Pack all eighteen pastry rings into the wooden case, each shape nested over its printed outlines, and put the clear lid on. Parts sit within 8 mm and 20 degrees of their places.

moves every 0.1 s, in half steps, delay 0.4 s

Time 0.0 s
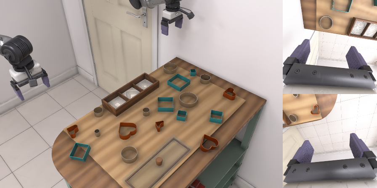C541 R393655438500600500428500431094e321595474 L535658555500600500428500431094e494639621

hold
L492508497
L465538487501504501500
L416586470503508500500
L362622455503512500500e400526497
L321632450500518500500e374524497
L313616453497520500500e376516498
L341582465496518499500e401508501
L400544480496512499500e438502502
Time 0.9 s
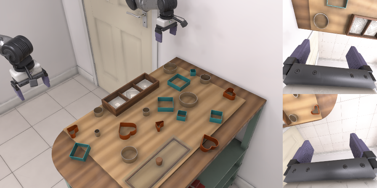C541 R394655438500600500428500431094e321595474 L524670551500600501425501434094e489641621

L458516491
hold
hold
hold
B501500500
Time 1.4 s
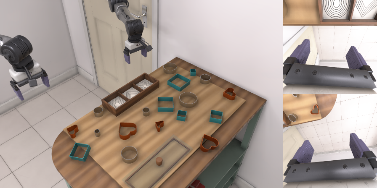C541 R393655438500600500428500431094e321596474 L487692542501600500417500445094e463645620

B506500502
B516500505
B528500508
B539500510
B549500513
B556500515
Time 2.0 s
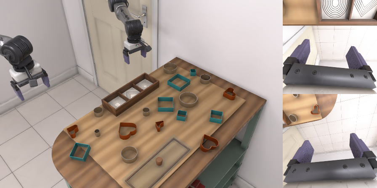C541 R394655437500600500428500431094e322595473 L487692542500600500417500444094e462645620

B563499517
B567498519
B570497520
B570496519
B569495519
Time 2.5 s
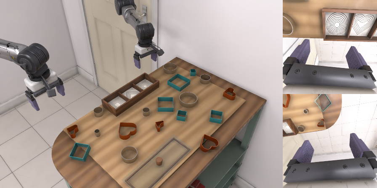C541 R414655422500600500431500428094e341595455 L503692530501600499419500441094e475645607

B566495518
B560494517
B553494515
B545495513
B535495510
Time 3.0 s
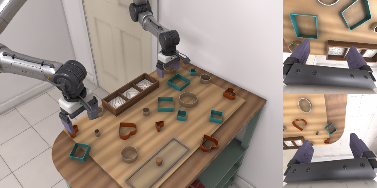C541 R449655395500600500436500423094e374595423 L530692509501600499423500436094e497645584

B525496507
B513498503
hold
hold
hold
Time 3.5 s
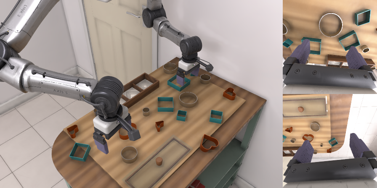C541 R476655376500600500440500420094e398595400 L551692494501600499427500432094e513645568

hold
hold
hold
hold
R500510500e500510500 L500510500e500510500
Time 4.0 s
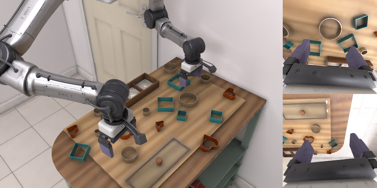C541 R478655374500600500440500420094e401595398 L553692493501600500427500431094e515645566

R500526500e500526500 L500526500e500526500
R500544500e500542500 L500542500e500540500
R500552500e501548501 L500552500e500544500
R500552500e501550501 L500554500e500544500
R501548501e501546501 L500548500e500544500
R500536500e499540499 L500536500e500544500
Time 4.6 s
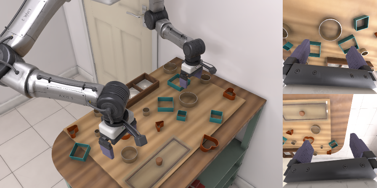C541 R478657374500600500440500420094e401598398 L553695493501600500427500431094e515647566

R500518500e497524497 L500518500e500532500
hold
hold
hold
hold
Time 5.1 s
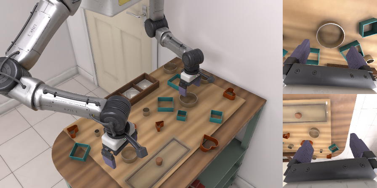C541 R478670374500600500440500420094e401610398 L553707493501600500427500431094e515658566

L500502500500500500460
L500502500500500500460
L500502500500500500460
L499502499
L499502499500500500460
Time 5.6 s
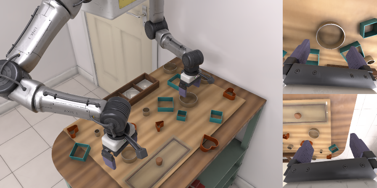C541 R478670374500600500440500420094e401611398 L553708493501600500427500431094e515660566

L499502499500500500466
L500504500
L500504500
L500510500
L499520499501498501500
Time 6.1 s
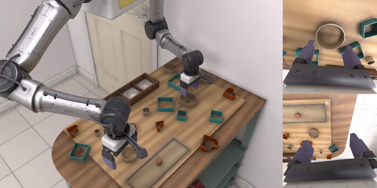C541 R478670374500600500440500420094e401611398 L553708492501600500427500431069e515660565

L499536499
L499546499
L500550500
R500500500 L500546500
L500530500
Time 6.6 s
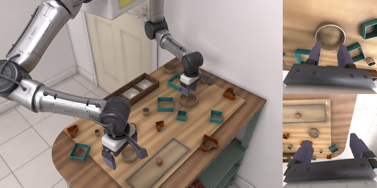C541 R478670374500600500440500420094e401611398 L553710492501600500427500431044e515660565

L500516500500500500516
hold
hold
hold
hold
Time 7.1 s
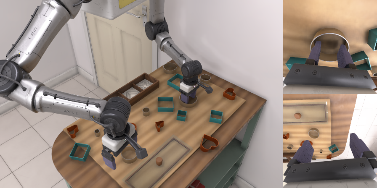C541 R478670374500600500440500420094e401611398 L552722492500600500428500431044e516660563

hold
R500502503500500500460 L500498500
R500506511500494500460 L500490500
R498514524500486500460 L500476500
R498524544500476500500 L500460500
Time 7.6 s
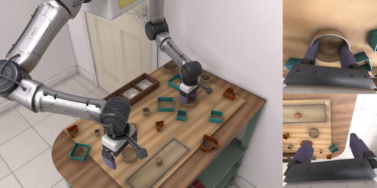C541 R478670374500600500440500420094e401611398 L553722492500600500428500431057e516660563

R498532561500468500500 L497446503
R497542575500460500460 L487442510
R497546583500456500460 L470446518
R496548588500454500460 L446464530
R496548588500452500460 L424480543
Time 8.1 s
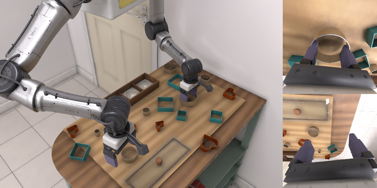C541 R478672377500600500446500416090e400611398 L553719492500600500428500431058e516660564

R494550589500452500500 L406494555
R496548588500452500500 L397498561
R497548586500454500500 L391500563
R497548586500454500500 L393500562
R496548588500454500500 L391504563
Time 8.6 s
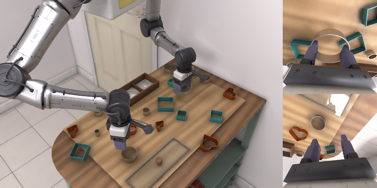C541 R477685400500600500484500401054e399616403 L542706498500600500428500431058e508659572

R496548588500452500500 L396506562
R496548588500452500500 L409506552
R499546585500454500500 L430506540
R499538571500462500500 L456506526
R499530557500470500500 L473506515
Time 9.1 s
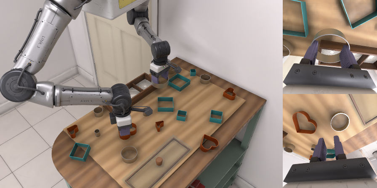C541 R477697422500600499527499404019e400625410 L515706514500600500428500431058e489650591

R498520535500480500500 L489504505
R500512520500488500500 L496502501
R501504507
R500502503
hold
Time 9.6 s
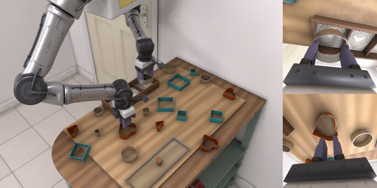C541 R476708442500600499560499420019e403633417 L499708524500600500428500431058e480642601

hold
R501510499501500501500 L500506497
R500522497503498500500 L500516494
R501534499 L501532496
R500540497 L501542499
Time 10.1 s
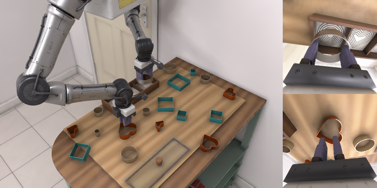C541 R476710445500600499564499423019e404635419 L498708524500600500428500431058e480642601

R501542499 L500546503
R500536500 L500542500
R500524500 L500528500
R500514500500500500516 L500514500499500501490
hold
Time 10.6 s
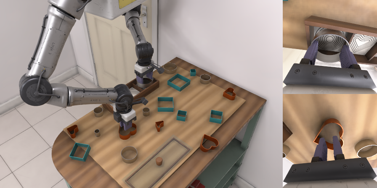C541 R476717444500600500565500424019e405637420 L498715523500600501428500431058e481643599

hold
hold
hold
hold
R500498500 L500498500
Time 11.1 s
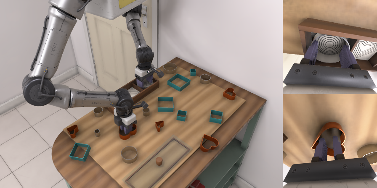C541 R476722445500600500565500424022e407638422 L498720523499600500428500431053e482645598

R500488500 L500490500e506500506
R500476500 L500478500
R500460500 L500460500
R500446503 L501446499
R501442516 L513448502
R504446533 L532460505500500500505
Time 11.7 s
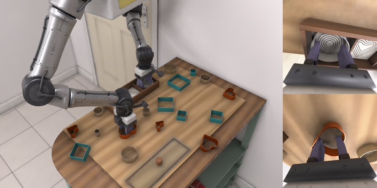C541 R476720445500600500565500424033e407638421 L498719523499600500428499431048e483645598

R508464560500498500500 L559478507
R509482584500496500500 L583490508
R510494605 L602498510500498497500
R509496616500496500500 L613500513
R511498620 L616504513
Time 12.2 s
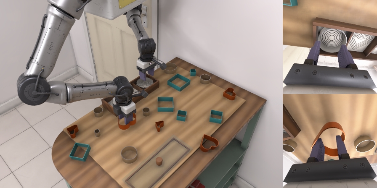C541 R476707449500600500565500424032e404635419 L503707524499600500428499431048e482643601

R512500622500496500500 L614506512
R511504620501496501500 L596510510
R509504616501496501500 L575510508500498500500
R508504601500496500500 L548510504
R506506578 L528508503
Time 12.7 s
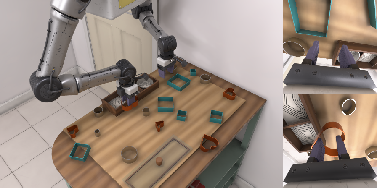C541 R479706477500600500567500426032e408646435 L530707527500600500428500430053e497648601

R503508550 L511504500
R502506528
R501502513
hold
hold
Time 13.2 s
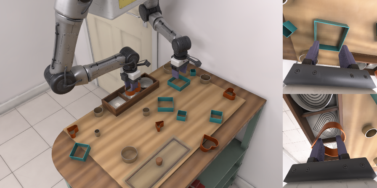C541 R481707502500600500570500428032e414654455 L545710528500600500429500430053e508651600

hold
R500508497500498500500 L500510500
R500516497501496501500 L501522501
R499532499 L500536500
R500544500 L500542500
R500548500 L500542500
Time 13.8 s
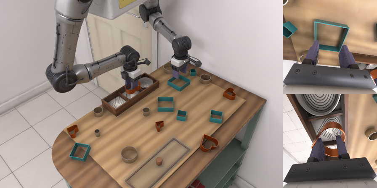C541 R482708505500600500570500428033e415654458 L545710528500600500429500430053e508651600

R500542500 L500538500
R500528500 L500526500
R500514500500500500490 L500514500500500500516
hold
hold
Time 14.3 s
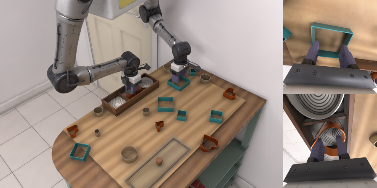C541 R481716505499600501571501429033e416655458 L545718528500600500429500430053e508652598

hold
hold
hold
R500498500 L500498500
R500488500 L500488500
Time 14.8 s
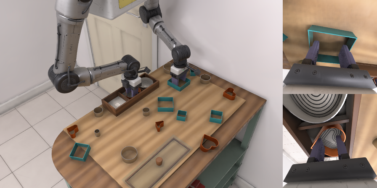C541 R481720505499600501571501429032e417655458 L545722528500600500429500430056e508652597

R500476500 L501476501
R500460500 L500460500
R501448499 L497446500
R511448489500502500500 L489442494
R526460475501504501486 L475448488
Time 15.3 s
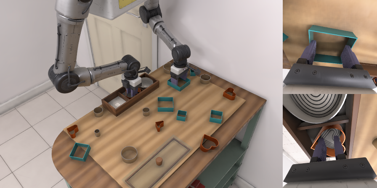C541 R482719505499600501571501429023e417655458 L545721528500600500429500430066e508652598

R549476453501506501500 L455466477
R566488436501508504500 L438484468
R582494421503510506500 L424494462
R591496412503512506500 L414496458
R595498408503512506500 L412496455
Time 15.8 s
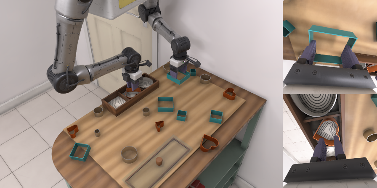C541 R484708502499600501570502428023e417655457 L543709527500600500429500430066e507651600

R593498410504512507500 L410498456
R595498408504512507500 L410498456
R595498408503512506500 L410500456
R595500408503512506500 L410500456e457494470
R593500410504512504500 L410500456
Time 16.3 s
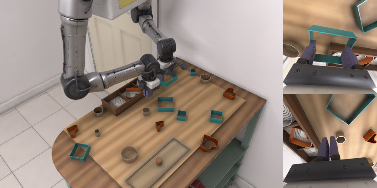C541 R504706482495600504563506423007e431657449 L523706517500600500429500430066e495651594

R595500411504512504500 L412500458
R593500410503512506500 L410500456
R593502410503512506500 L410500456
R596502410504512504500 L410502456
R595504408504512504500 L412504455e468492461
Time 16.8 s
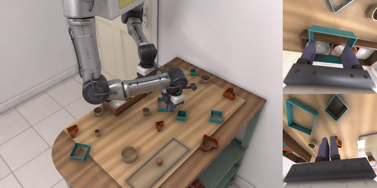C541 R529706459489599508554513417007e453657441 L500706506500600500429500430066e482650585

R592504411504512504500 L414504458e495504463
R580506425503510503500 L426506463e515514466
R563506442501508501500 L445506472e519514471
R537506464 L464506482e516512479
R522502479500502500500 L478502491e513508487
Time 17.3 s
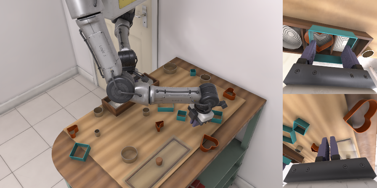C541 R553707435485598514544519412007e479649434 L476707495500600500429500430066e471647575

R509502492 L489500497
hold
hold
L500500500
hold
